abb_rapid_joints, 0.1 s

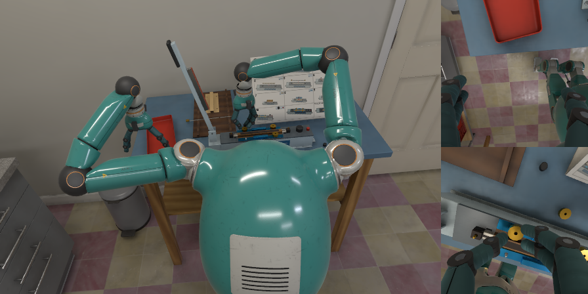R joints 153 37 -97 99 126 -75 145, 402 68 101, -1 2 -100, 50 -86 -2, 17, tips 0 -18 146, 12 17 147, -12 16 146. L joints 127 147 -55 137 -45 115 -60, 183 404 174, 0 0 -100, 0 -100 0, 126, tips 0 75 145, 12 -74 147, -12 -74 147. Torso joints 355. Base. Camera -554 28 826, 74 11 -66, 8 -99 -8
T_ROB_R: MoveAbsJ [153.5,36.8,-96.9,98.6,125.7,-74.6,144.8], vmax, fine, tool0;
T_ROB_R: g_MoveTo 16.9;
T_ROB_R: Set_thumb [0.0,-17.6,146.0];
T_ROB_R: Set_index [11.5,16.7,146.9];
T_ROB_R: Set_middle [-11.5,16.1,146.2];
T_ROB_L: MoveAbsJ [127.3,146.6,-55.3,136.8,-45.2,115.3,-60.1], vmax, fine, tool0;
T_ROB_L: g_MoveTo 126.1;
T_ROB_L: Set_thumb [0.0,75.1,145.5];
T_ROB_L: Set_index [11.5,-74.0,146.6];
T_ROB_L: Set_middle [-11.5,-74.0,146.6];
Set_torso [355.4];
Set_base [0.0,0.0,0.0];

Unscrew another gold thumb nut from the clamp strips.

T_ROB_R: MoveAbsJ [153.0,36.8,-97.2,99.4,125.0,-73.7,145.3], vmax, fine, tool0;
T_ROB_R: g_MoveTo 8.4;
T_ROB_R: Set_thumb [0.0,-12.5,144.9];
T_ROB_R: Set_index [11.5,12.6,146.4];
T_ROB_R: Set_middle [-11.5,13.1,146.2];
Set_base [0.0,0.2,0.0];
